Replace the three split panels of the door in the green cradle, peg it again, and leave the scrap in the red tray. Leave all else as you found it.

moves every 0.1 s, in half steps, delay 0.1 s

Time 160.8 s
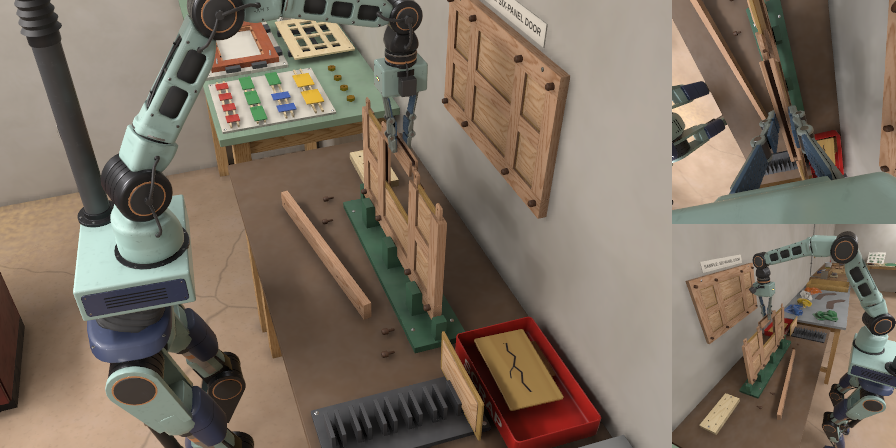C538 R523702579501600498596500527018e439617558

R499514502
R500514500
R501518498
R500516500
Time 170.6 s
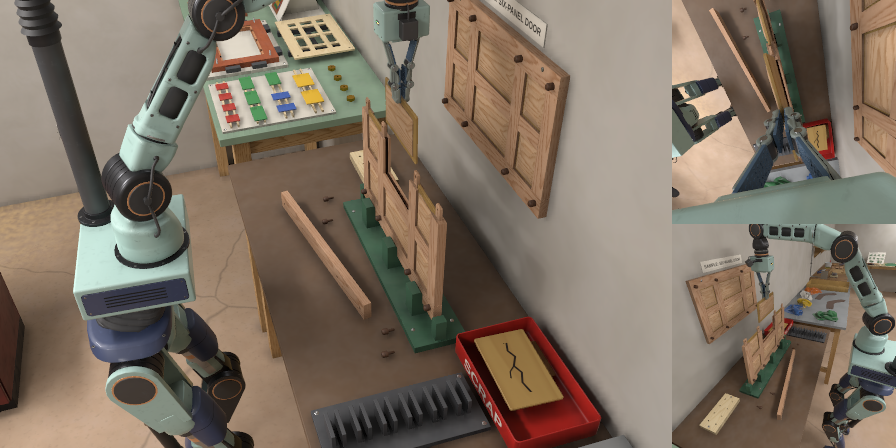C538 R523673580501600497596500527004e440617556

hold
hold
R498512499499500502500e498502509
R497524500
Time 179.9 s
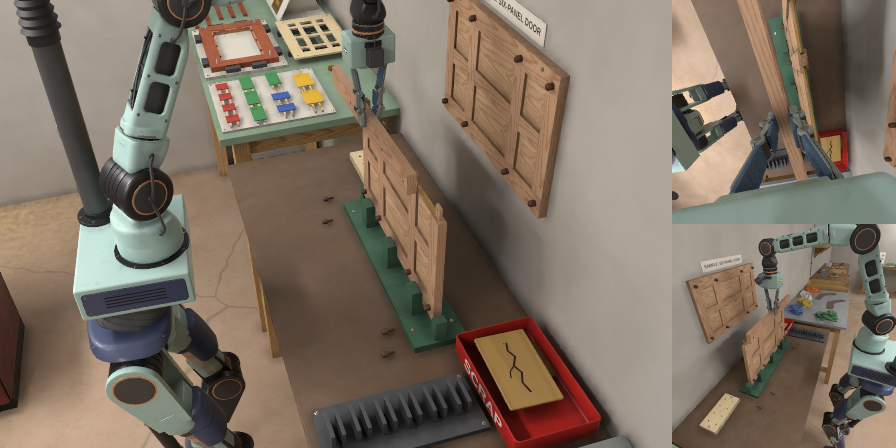C538 R509687583500600497596501528018e426610554

R573518480
R549534488
R524534496
R507522498
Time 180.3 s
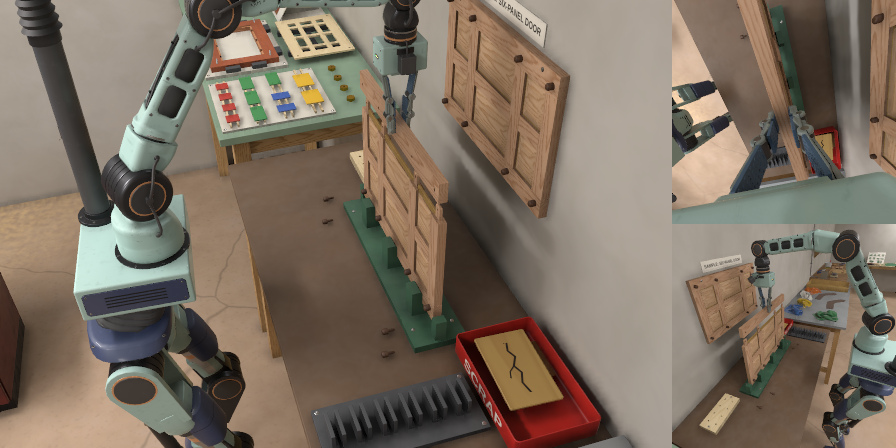C538 R523691580500600498596501527018e438616557

R500506500
hold
hold
hold
hold
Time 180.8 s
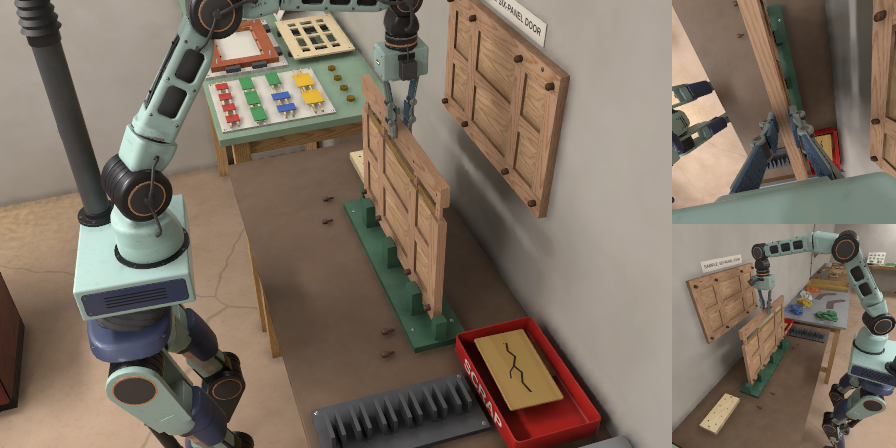C538 R523693580500600498596500527018e439617557

R500500500
R499506502
R499510502499500502500
R499510502
R500510500
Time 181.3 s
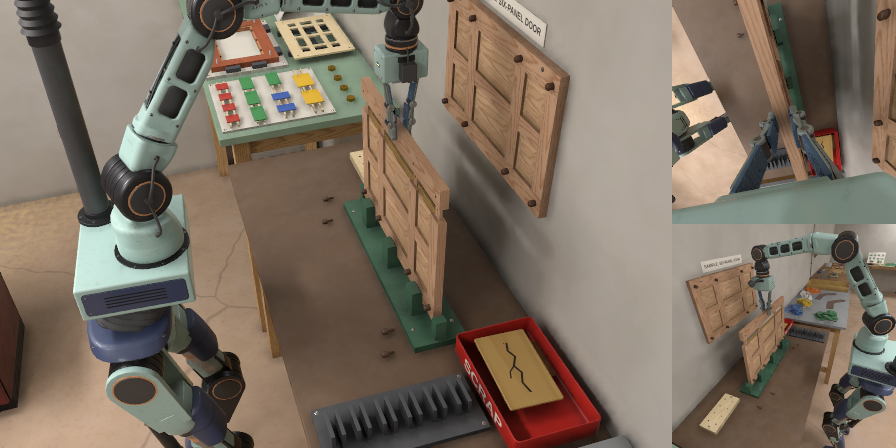C538 R523695580500600497596501527018e439617558

R498510499
R498510499
R500508500
R500508500
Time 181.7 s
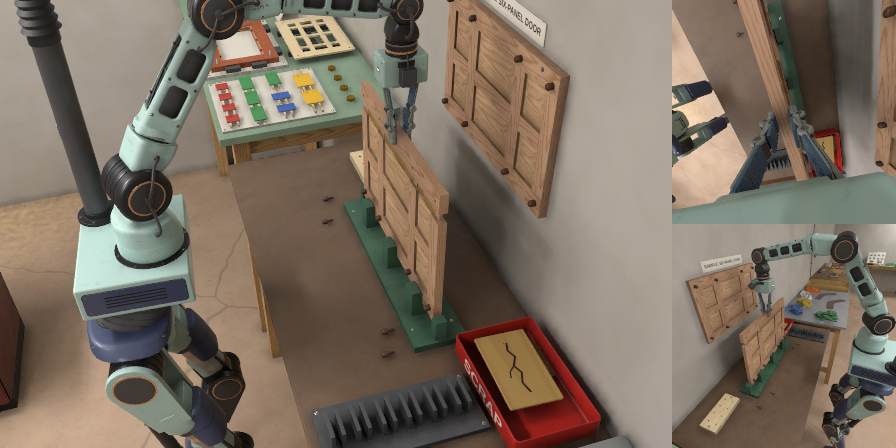C538 R523697580500600497596501527018e439617558

R500510500
R500510500
R500510500
R498510499
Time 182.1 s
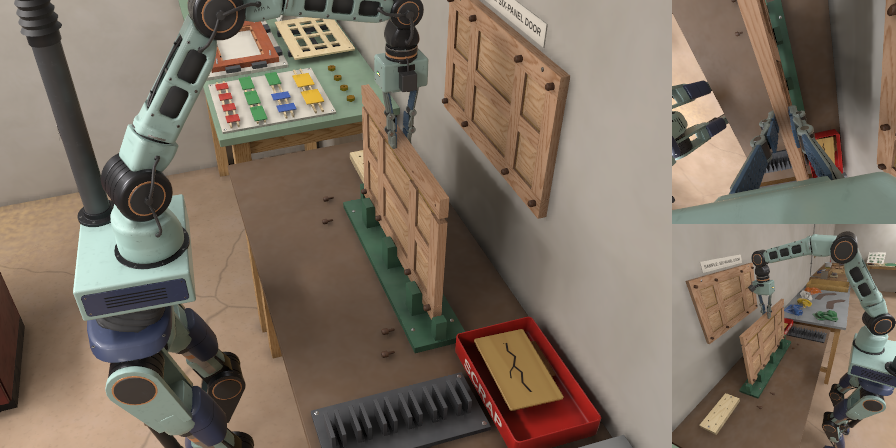C538 R523700580500600497596501527018e440618558

R498510499
R500508500
R500508500
R500508500
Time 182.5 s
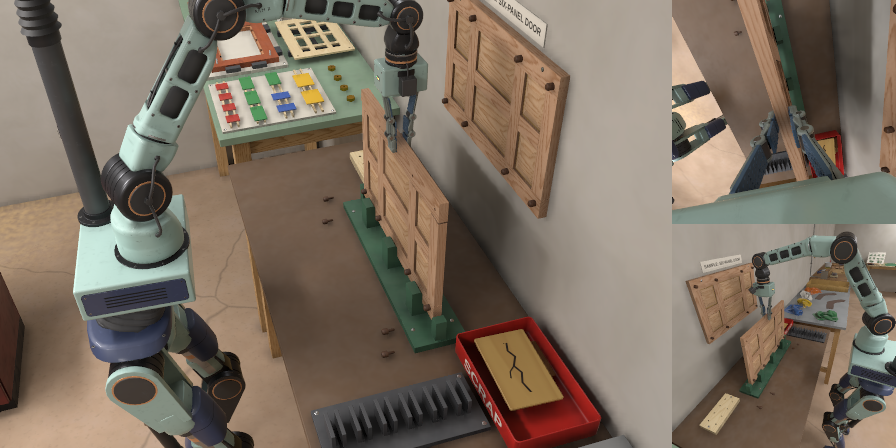C538 R523702580500600497596501527018e440618558

hold
hold
R500500500
hold
hold
hold
R500498500
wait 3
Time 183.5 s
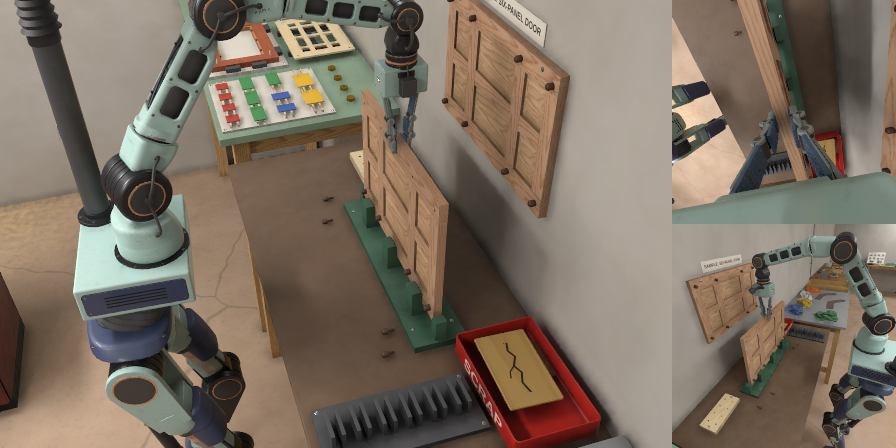C538 R523702580500600498596501527018e440618558

R500500500500500500519
hold
hold
hold
hold
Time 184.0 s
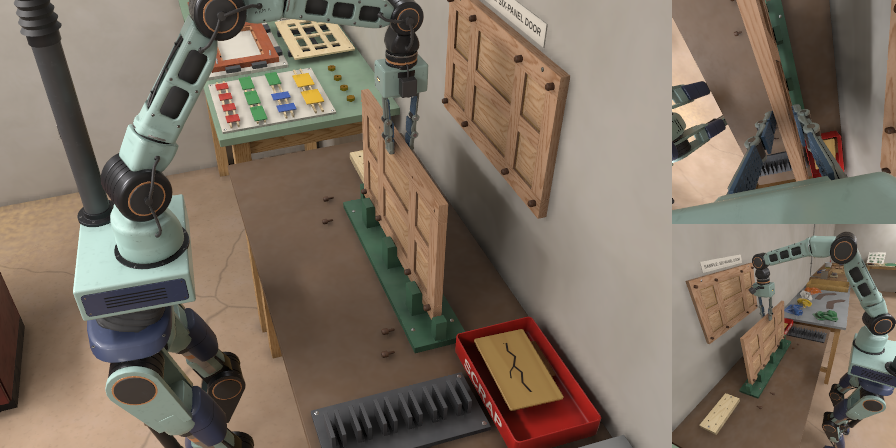C538 R523702580500600498596501527037e440618558

hold
R498484499
R497464500
R489442507500500500503
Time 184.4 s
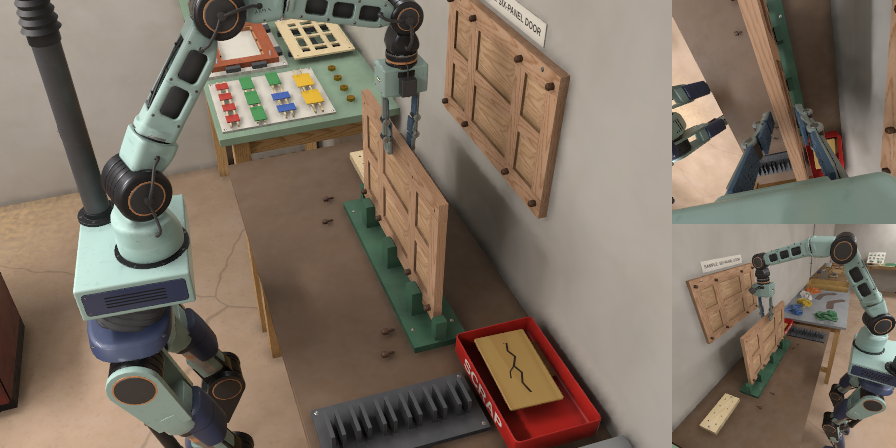C538 R523701580500600498596501527037e440618558

R476434517500502500500
R451450535500510500500
R431474549500520500500
R425508557501528498500
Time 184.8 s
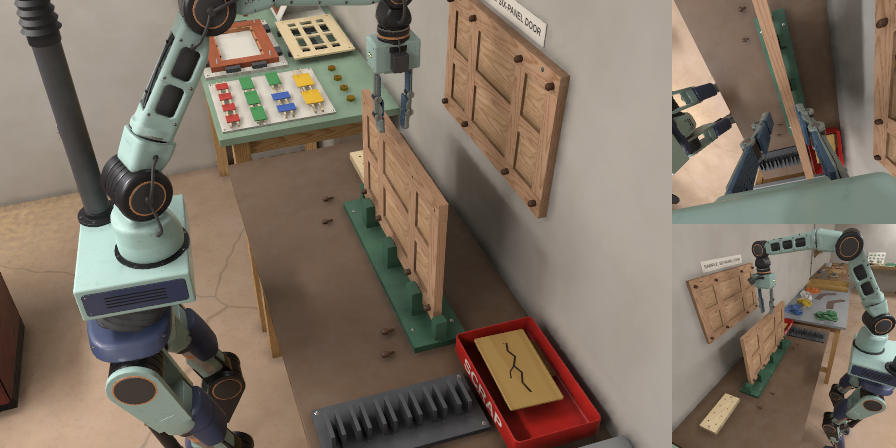C538 R518689584500600498597501524040e435614557

R430536554501536498500
R441554547502538501500
R453560539502538501500
R461564535503538500500
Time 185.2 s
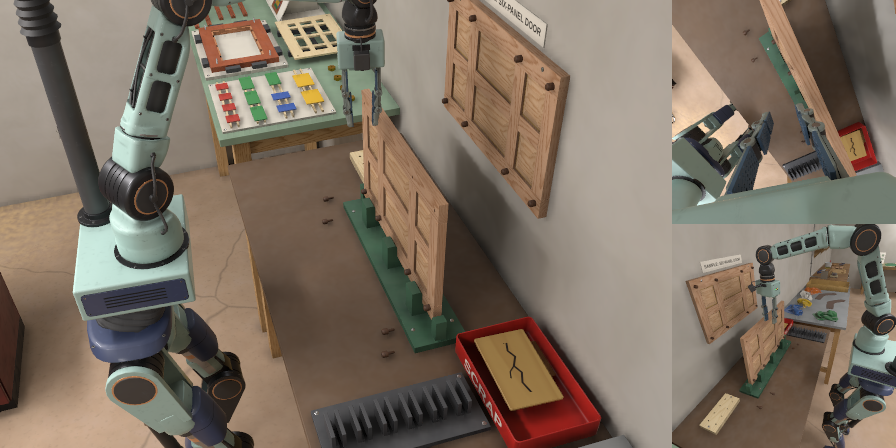C538 R503695595501600499600499500040e425610558

R463562532501538498500
R467562530501538498500
R472564528503538500500
R473564527503540500500e493508528
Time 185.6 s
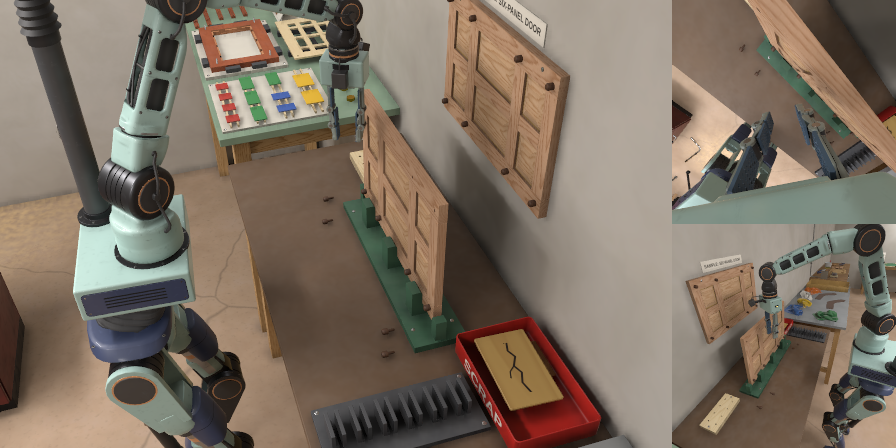C538 R495709603501600499596499472040e422610561

R474564525503538500500
R473564527501538498500
R475564524501538498500
R477564525503538500500
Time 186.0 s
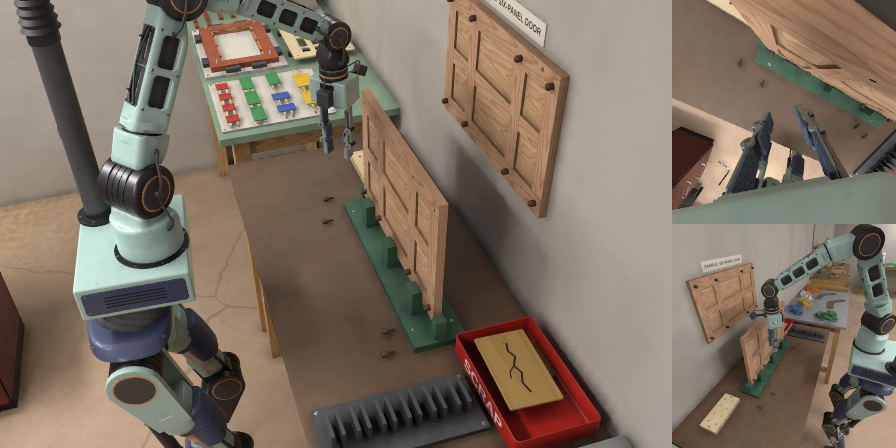C538 R489723608502600501583499445040e421613567

R477568525503538500500
R477570528501538498500
R476572527501538498500
R476576527501538498500
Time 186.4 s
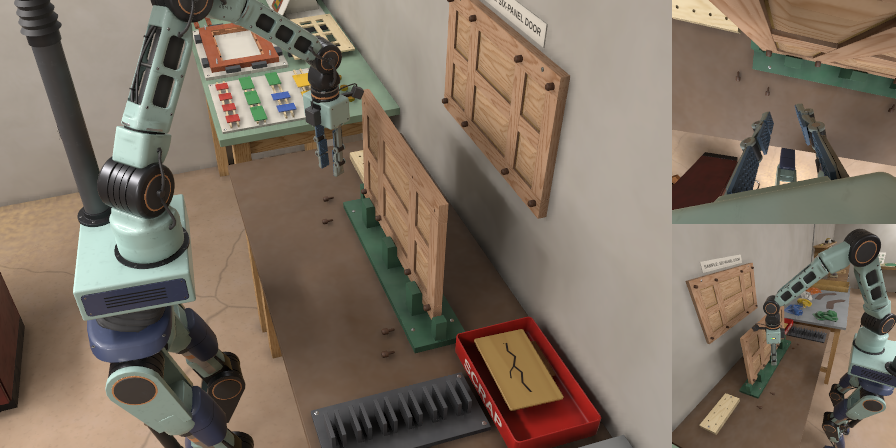C538 R484738614503600501564499424040e422617575

R478580526503538500500
R478590526504538498500
R477598528503536497500e503552559
R480598525501524498500e507558558
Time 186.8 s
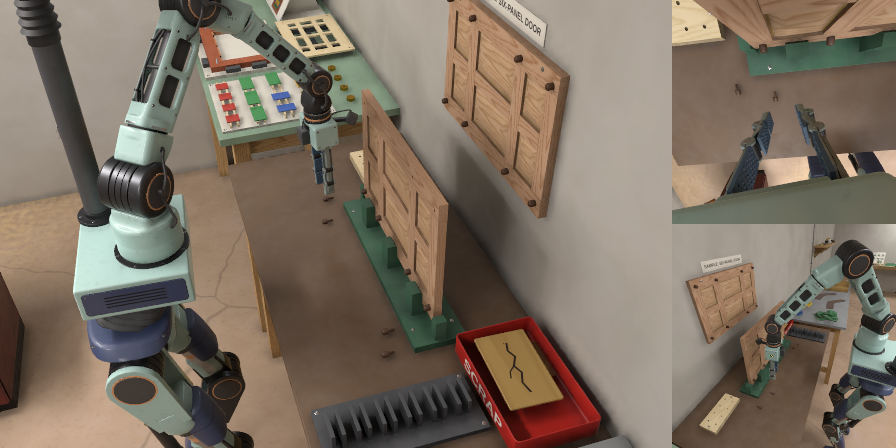C538 R479756620504600502539500408040e423625586

R485596521501514498500
R491578511
R496550505
R499524502502500501500
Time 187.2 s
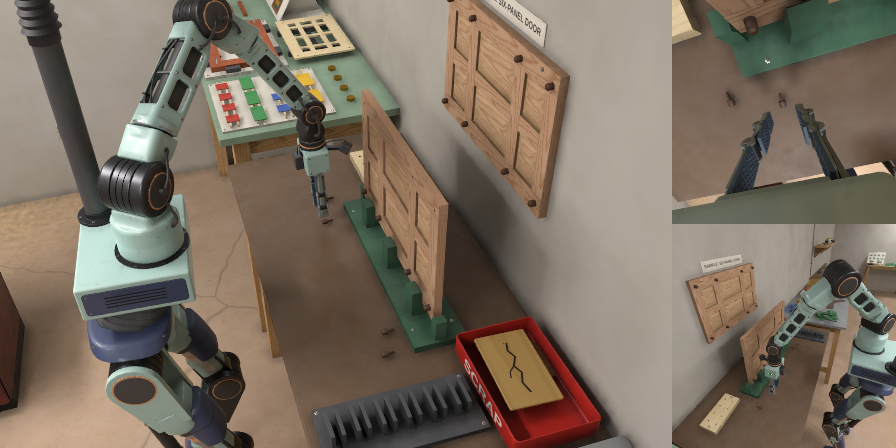C538 R476776625505600501527500404040e426637596

hold
hold
hold
hold
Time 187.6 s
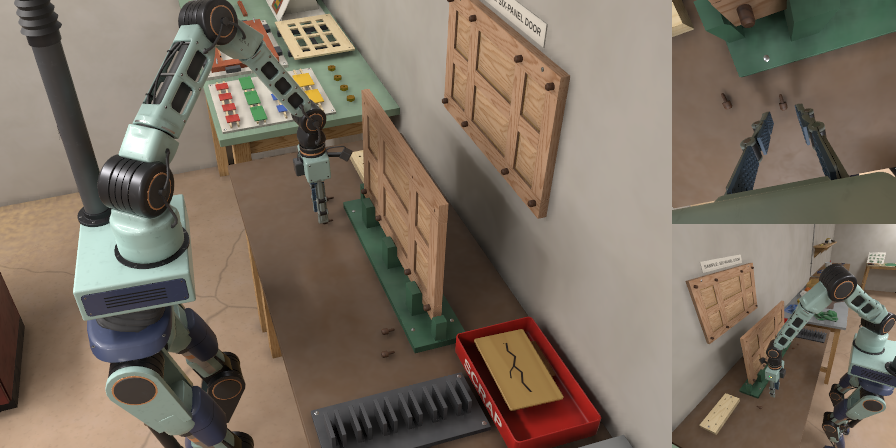C538 R476779625504600502527501404040e427639597

R501514498500500500487
R503528500501500498500
R503532500
R500528500
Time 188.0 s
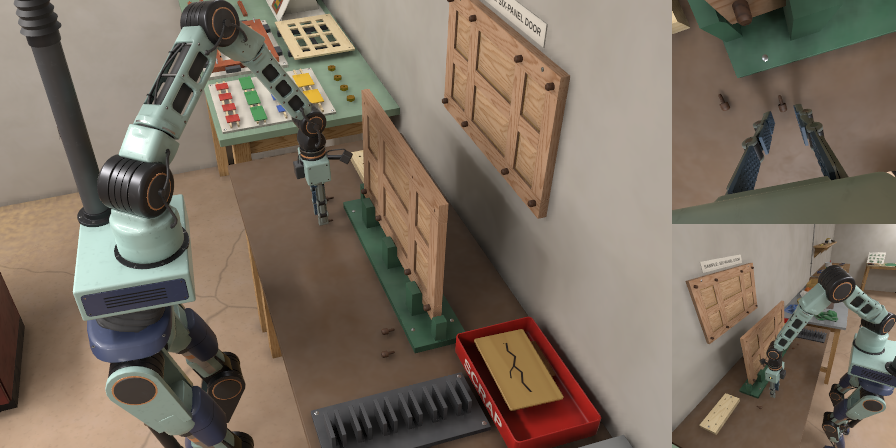C538 R476782625505600502527501404031e429641598

R498516499500502500500
R500506500
hold
R500500500500500500472
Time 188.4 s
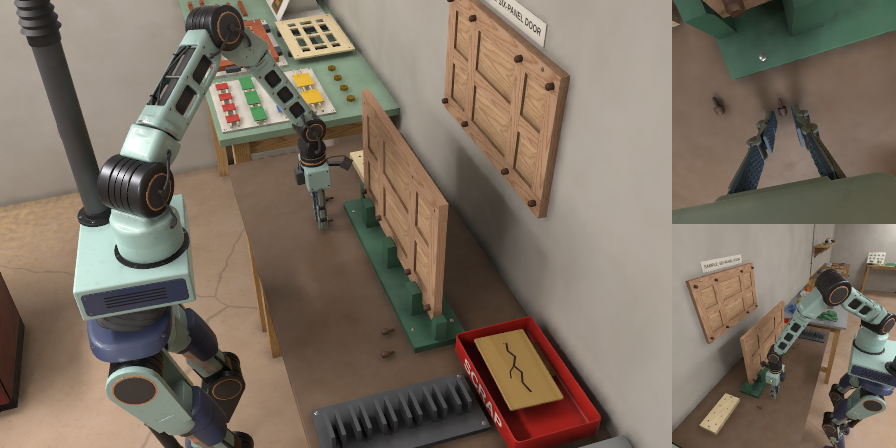C538 R476786625505600502526501404027e430643599

hold
hold
hold
hold
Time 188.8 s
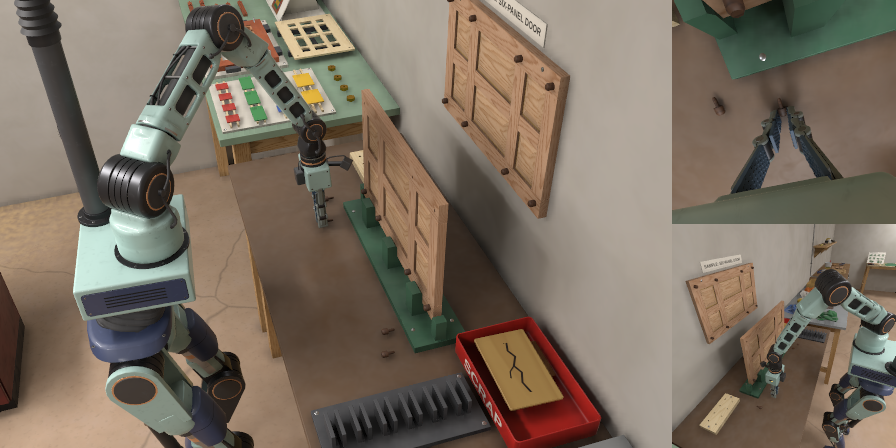C538 R476786625505600502526501404013e430643599

hold
hold
hold
R500482500
